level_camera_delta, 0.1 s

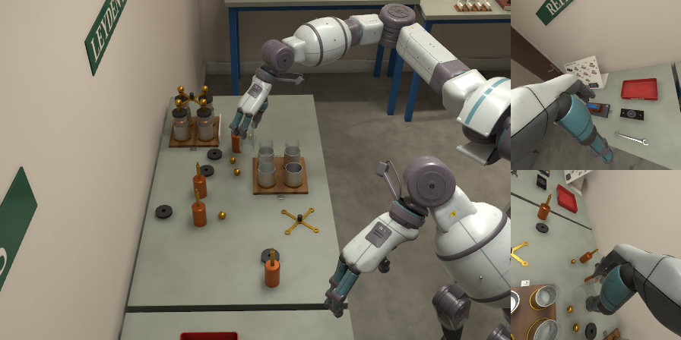R -36 1007 1385, -17 98 13, -61 0 -79, 43, tips 22 26 153, 30 89 155, 6 89 154. L 193 842 637, 0 100 0, 79 -1 62, 119, tips 22 14 152, 30 -130 154, 6 -130 154. Base. Camera 1243, -1 65 76, 100 1 0

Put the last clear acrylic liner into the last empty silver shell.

R559498493499499499485t501517496i500489498m500494499 L500500500500500500500 B500500500
